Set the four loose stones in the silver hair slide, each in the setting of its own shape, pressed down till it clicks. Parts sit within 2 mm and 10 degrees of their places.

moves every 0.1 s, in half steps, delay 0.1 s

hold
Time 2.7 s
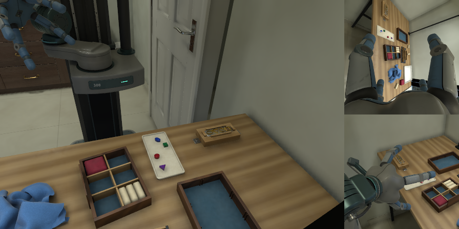C536 R424549395574550454467467411160t500407658i593500658m500593658r407500658e387493481

Ri503500499r497500499
Ri511500495r489500495
Ri518500490r482500490
Ri521500487r479500487
hold
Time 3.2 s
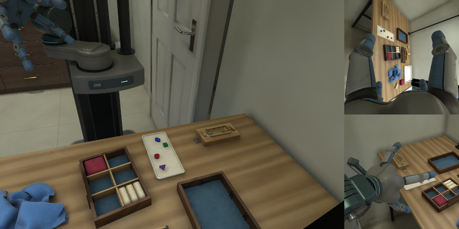C536 R424549395574550454467467411160t500407658i608500650m500593658r392500650e387493481

Ri513500491r487500491
Ri508500494r492500494
Ri507500494r493500494
Rt500501500i505500496m500499500r495500496
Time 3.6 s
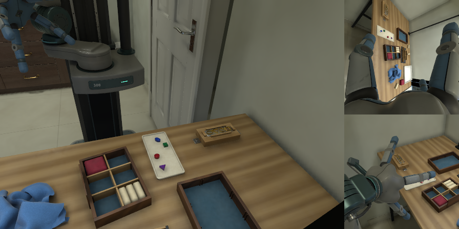C536 R424549395574550454467467411160t500407658i621500641m500593658r379500641e387493481

R504504498t500512500m500488500
R511508495502500504500
R523516492502500505500t500511500m500489500
R534522487504502509500t500510499m500490499
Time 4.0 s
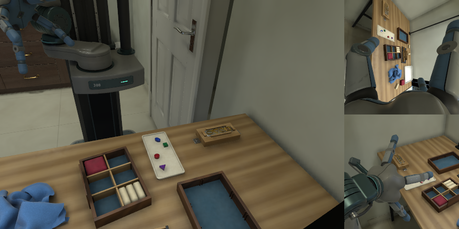C536 R426550394573552455468467411144t500419658i624500638m500582658r376500638e388493481

R544530485505502511500t500511500m500489500
R553534481504502514500t500511500m500489500
R558538479505502515500t500512500m500489500
R558538479505504517500t500511500m500489500
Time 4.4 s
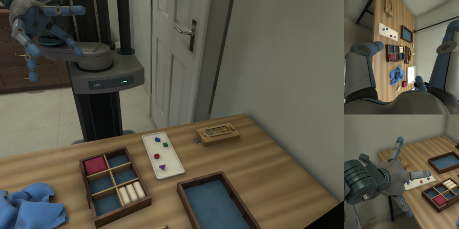C536 R437558390567560456470468410119t500432658i624500638m500570658r376500638e388494480

R558536479505504517500t500511500m500489500
R558536479507502516500t500512500m500489500
R560536478507502516500t500512500m500489500
R560536478505504517500t500512500m500489500
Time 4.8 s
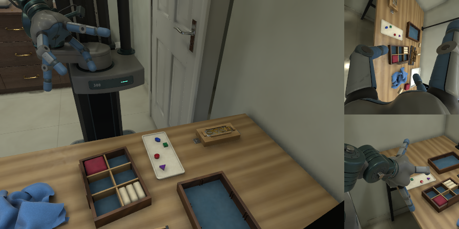C536 R449566385559570459472469409092t500447658i624500638m500557658r376500638e386494472

R560536478505504517500t500512489m500488499
R560538478505502517500t500512480m500488491
R560540478505502517500t500513472m500488482
R558538479505504517500t500511479m500486471
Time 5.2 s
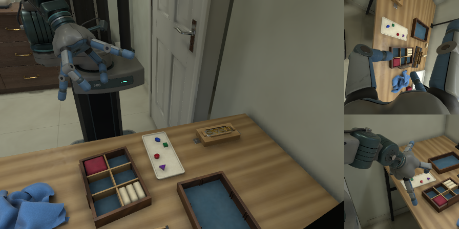C536 R463576380547579461475470408057t500465635i624500638m500541647r376500638e390493457

R558538479505504515500t500511488m500488476
R558540479505502515500t500510496m500489485
R558542479505502515500t500511499m500490494
R556542479504502514500t500505500m500489498
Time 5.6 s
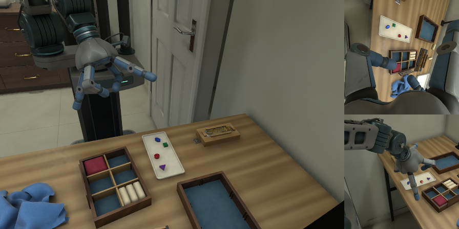C536 R474583376538585463476471407034t500476627i624500638m500529628r376500638e402494443

R553544481503502512500t500504500m500494499
R547544483502502510500t500502500m500495500
R536540486502502505500t500502499m500499499e550520469
R524536489t500504497i497500503m500495496r503500503
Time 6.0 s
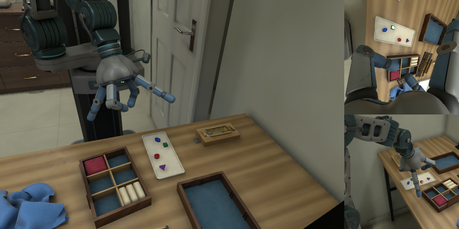C536 R484593372531589465477472407022t500480627i624500638m500522627r376500638e415497433

R512526497500500500500t500501499i499500501m500498499r501500501
R508518499t500503498i497500503m500495497r503500503
Rt500500501i501500499m500500501r499500499
R500502500t500498502m500501502
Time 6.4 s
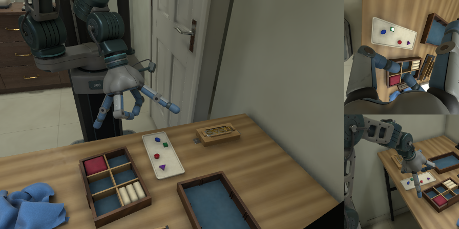C536 R485597372531589465477472407016t500483625i622500640m500518625r378500640e418499431

hold
Rm500501502
hold
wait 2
R504508498503502503500m500501500
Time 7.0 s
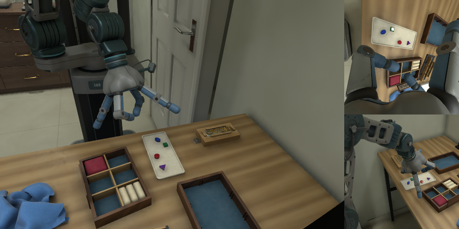C536 R485597372531589465477472407020t500480627i624500639m500520627r376500639e418499431

R511516495509504505500
R521526493515508509500
R529536491522512514500
R538548487528518518500
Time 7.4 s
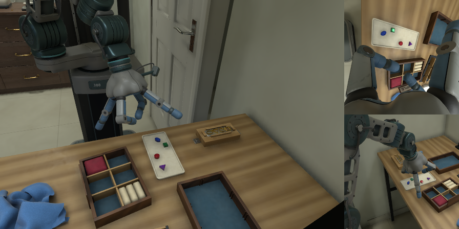C536 R489602371523594474473480406021t500480627i624500639m500521627r376500639e426502424

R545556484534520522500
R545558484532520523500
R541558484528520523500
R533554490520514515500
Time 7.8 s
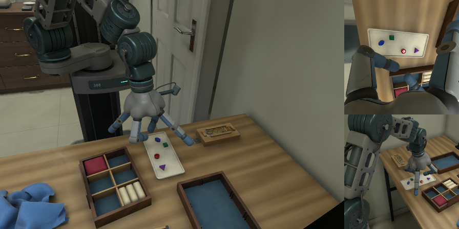C536 R498615368504600494461496408021t500480627i624500639m500521627r376500638e446513409

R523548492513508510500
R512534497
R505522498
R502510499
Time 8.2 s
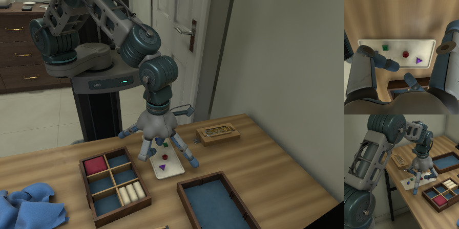C536 R501622367500600500458500409021t500480627i624500639m500521627r376500638e453519404

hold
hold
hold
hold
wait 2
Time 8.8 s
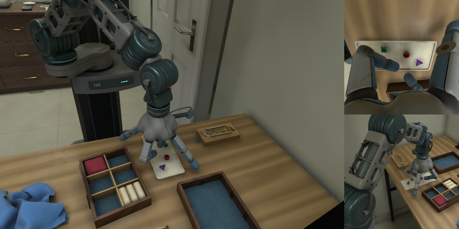C536 R501623367500600500458500409021t500480627i624500639m500521627r376500638e453519404

R506496499
R515492500500496500500
R528494499500490500500
R536498497501488502500
R530502498500490500500
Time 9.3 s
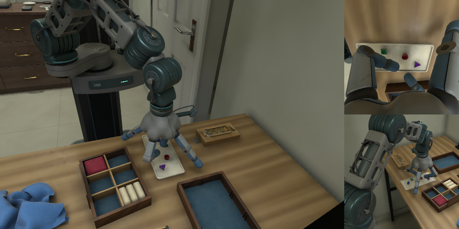C536 R506622367500600500463500407021t500480627i624500639m500521627r376500638e456520403

R518506501
hold
hold
hold
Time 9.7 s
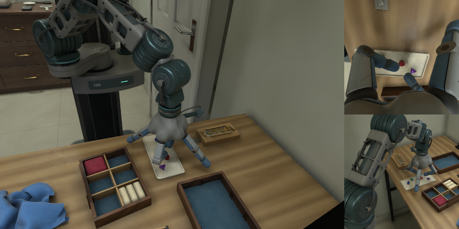C536 R509623367500600500465500406021t500480627i624500639m500521627r376500638e458521403

hold
hold
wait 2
R500510500
R500520500501498502500
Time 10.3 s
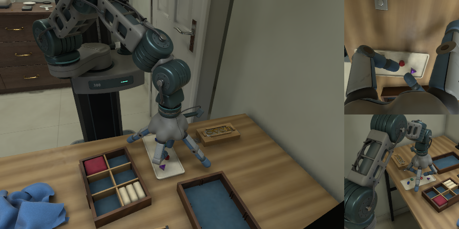C536 R509623367500600500465500406021t500480627i624500639m500521627r376500638e458521403

R501524502
R503522501
R500516500
R499510498
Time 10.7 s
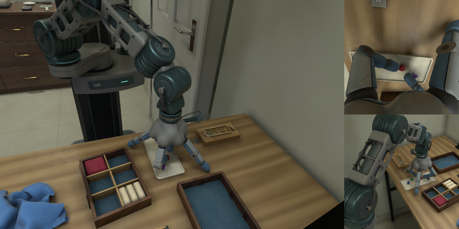C536 R509628367499600500466500406021t500480627i624500639m500521627r376500638e460523402

Re496510500
R500502500
hold
hold
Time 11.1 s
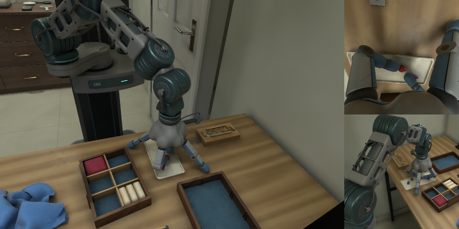C536 R509629367499600500466500406021t500480627i624500638m500521627r376500638e460525402

Ri501500499
Ri502500498
Rt500505500i500500499m500495500
Ri499500500
Rt500505500i499500501m500495500
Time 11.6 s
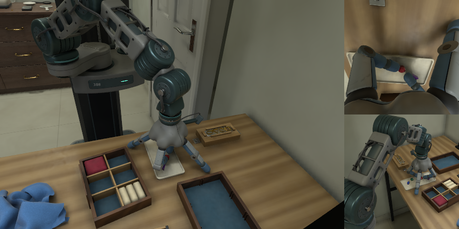C536 R509629367499600500466500406015t500484628i624500638m500518627r376500638e460525402

Rt500505500m500495500
Rt500505500m500495500
Rt500505500m500495500
Rt500501499m500499499
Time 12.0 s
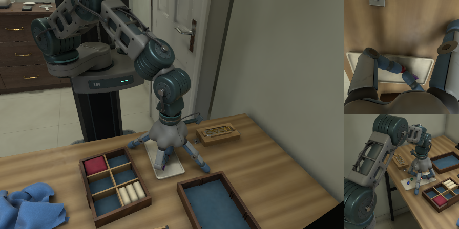C536 R509628367499600500466500406008t500488629i624500638m500514629r376500638e460525402

Ri498500502m500498497r501500501
Ri497500503r503500502
Rr503500503
Ri497500503r503500503
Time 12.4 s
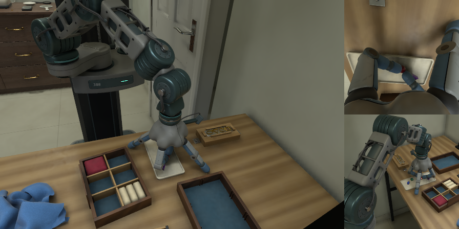C536 R509629367500600500466500406008t500487628i623500639m500514628r378500640e460525402

Ri497500503r505500504
Rr503500503
R500496500
R500490500m500499499r503500503
R503478501r501500501
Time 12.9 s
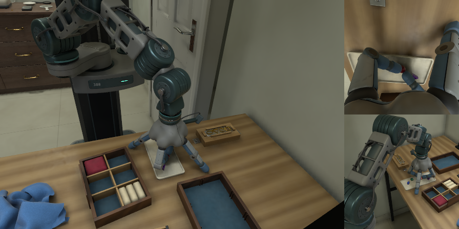C536 R509628367499600500466500406008t500487628i621500641m500514628r380500642e459524402

R506462504
R513450510495500493500
R521444517488500483500
R528444523483500472500
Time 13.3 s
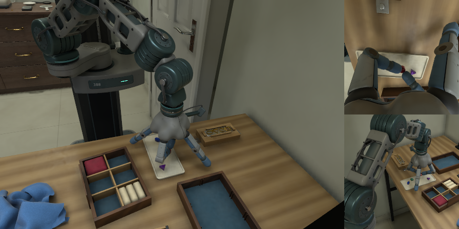C536 R511620368503600498466499406008t500487628i620500642m500514628r381500643e456518406

R536450528479500463500
R546456534480500461500
R555462541484500459500
R569468546490498467500
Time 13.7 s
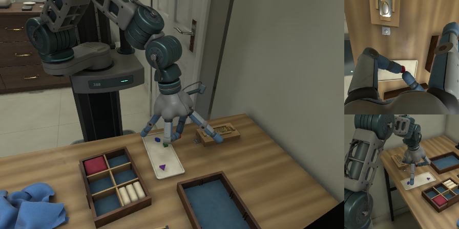C536 R520609374529594484465494407008t500487628i620500642m500514628r381500643e447511416

R578476553498498481500
R588486555507498495500e544516511
R591498556511498506500
R581506549515498520500
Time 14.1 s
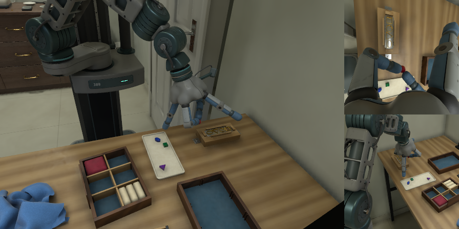C536 R538605385539591484465498406008t500487628i620500642m500514628r381500643e455513419

R568512540516498532500
R555516530516500541500
R545520524514500542500
R538526521511500535500
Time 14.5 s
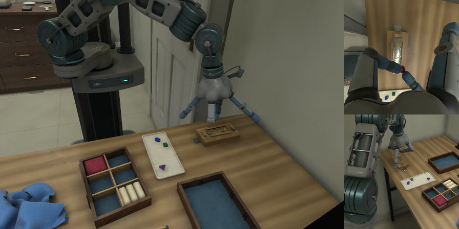C536 R551607394516599496466501406008t500487628i620500642m500514628r381500643e478521416

R528534518506500524500
R517532514501500513500
R510524507500500504500
R503514501
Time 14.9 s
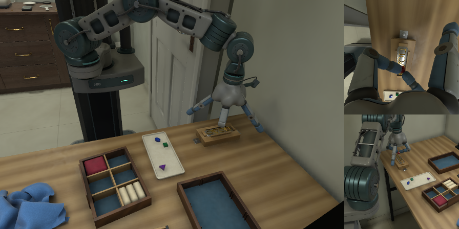C536 R556614397500600500466500406008t500487628i620500642m500514628r381500643e490528416

R499506498
hold
hold
hold
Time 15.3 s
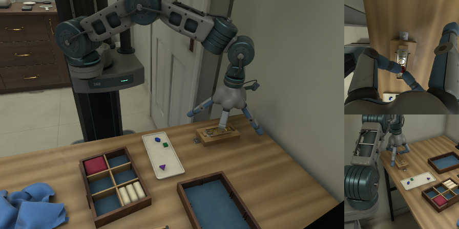C536 R556615397500600500466500406008t500487628i620500642m500514628r381500643e490528416

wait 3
R500512500
R500522500501500502500
R500526500
R500524500
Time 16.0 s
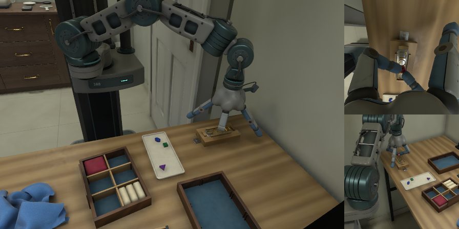C536 R556618397499600500466500406008t500487628i620500642m500514628r381500643e491530416

R500520500
R500514500
R501508502
R500506500
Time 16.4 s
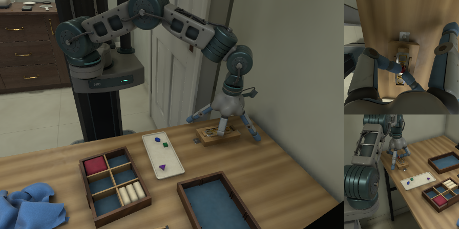C536 R556622397499600500466500406008t500487628i620500642m500514628r381500643e492531416

R500504500
hold
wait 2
R500504500t500503498m500496497
R500508500t500505495i498500502m500491493r501500501
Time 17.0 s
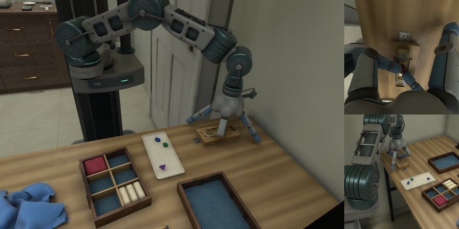C536 R556623397500600500466500406008t500487627i620500642m500515627r381500643e492531416

R500516500t500508493i495500504m500487489r504500503
R500524500t500508493i493500505r506500505
R498532501i493500505r507500505
R498536501i493500505r507500505
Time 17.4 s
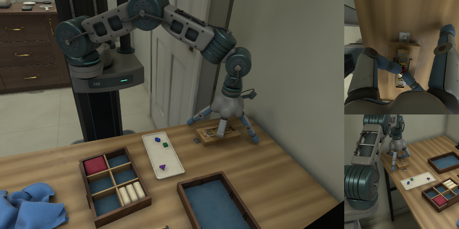C536 R556624397501600500466500406008t500487625i613500647m500515625r387500648e492532416

R498540501i493500505
R497542499i493500505m500487492r506500504
hold
R497536499
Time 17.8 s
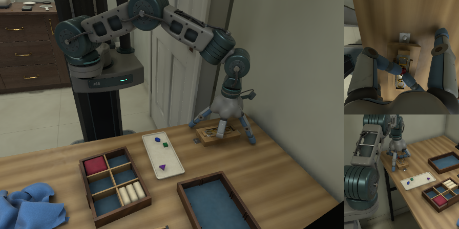C536 R556624397501600499466500406009t500488623i606500652m500516623r393500651e492532416

R497524499t500507498i501500499m500487494r502500501
R497510499
R497502499
R498496501t500508496i498500501m500487492r503500501
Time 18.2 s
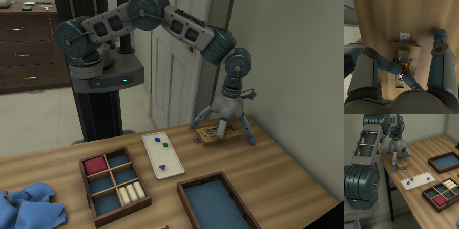C536 R556623397500600500466500406008t500487626i607500651m500515626r395500652e492531416

R500494500t500508494i496500502m500487490
R500494500r504500502
R499494498t500508492i496500502m500487488r505500502
Ri496500502m500487487r505500502
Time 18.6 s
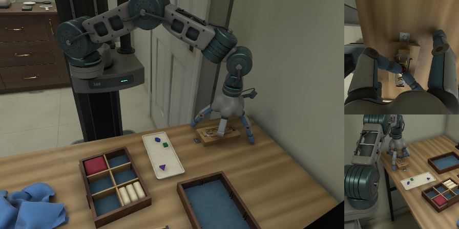C536 R556622397500600500466500406008t500488627i603500654m500515628r400500654e492531416

Ri496500502r504500502
R500500500
Ri497500501
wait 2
R500502500t500504496m500493494
R500504500t500500501i501500500m500499500
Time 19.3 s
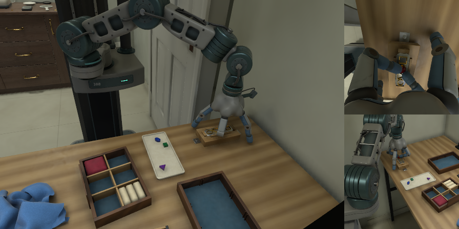C536 R556622397500600500466500406008t500488627i598500656m500515628r403500656e492531416

Rt500498500m500502500
Rt500495500m500505500
Rt500493500i508500496m500506500r492500496
Ri515500491m500504500r485500491
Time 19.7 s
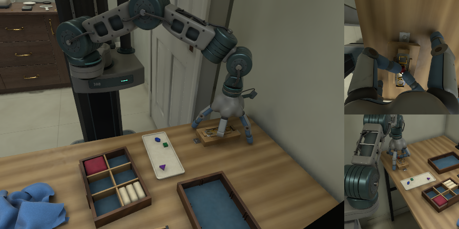C536 R556623397500600500466500406013t500485627i599500655m500517628r402500656e492531416

Ri518500488r479500487
Ri517500488
R498498501i512500491r488500491
R497490499i508500494r493500494
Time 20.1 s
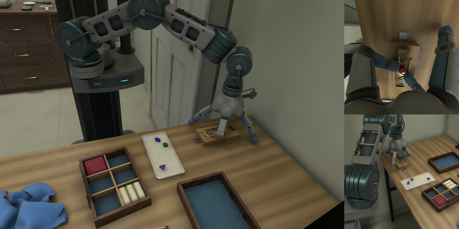C536 R556623397500600500466500406020t500480628i618500643m500520628r383500644e492531416

R493478499499500498500r495500495
R483468497498500490500i502500498
R469462494496502480500e431462502
R455464492491504469500i501500499e397450511
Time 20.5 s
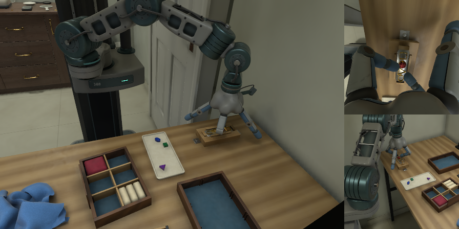C536 R553617396507600498465501406020t500480628i623500639m500520628r377500639e484525416

R444470492487506462500r499500499e379446519
R432474491488506457500
R422480487487508462500
R409486483492510477500
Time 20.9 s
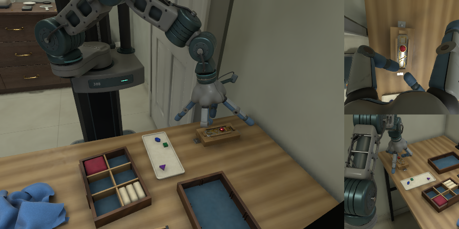C536 R542612394532594489462502408020t500480628i624500639m500520628r376500638e458514421

R402492482498512495500
R399500479502514505500
R403508478505514515500
R415514481512510527500
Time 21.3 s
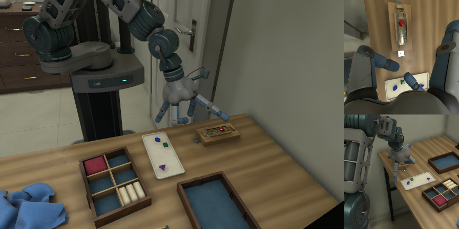C536 R518611390532593484452501412020t500480628i624500639m500520628r376500638e444508423

R431520483518508536500
R444526483520508539500
R455530487521506537500
R465536491516504526500
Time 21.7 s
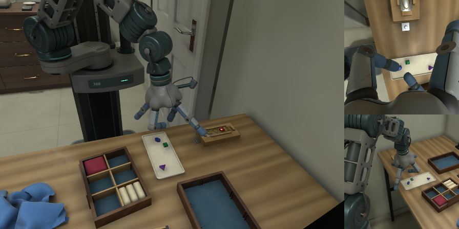C536 R505616387507600496447500415020t500480628i624500638m500520628r376500638e447510417

R473538492509502516500
R483530497
R496520500
R500510500
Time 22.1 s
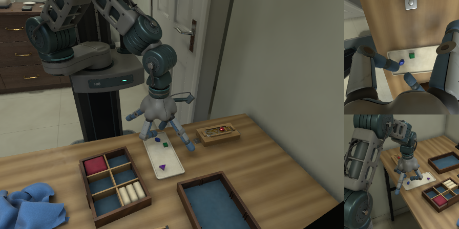C536 R501622386500600500447500415020t500480628i624500638m500520628r376500638e451513413

hold
R500500500
hold
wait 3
R500510500
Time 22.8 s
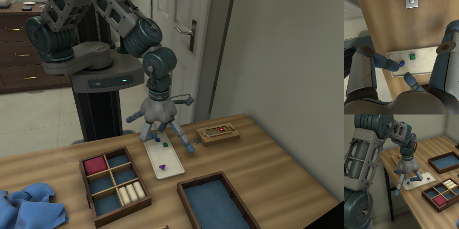C536 R501623386500600500447500415020t500480628i624500638m500520628r376500638e451513413

R500520500
R498524501
R499522503500498500500
R501516502
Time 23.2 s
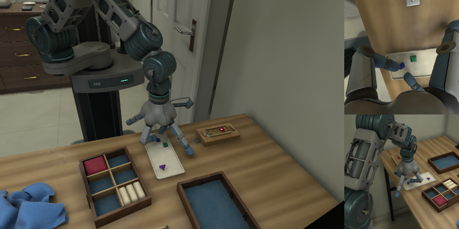C536 R500627386500600500447500415020t500480628i624500638m500520628r376500638e453515412

R502510499
hold
hold
hold
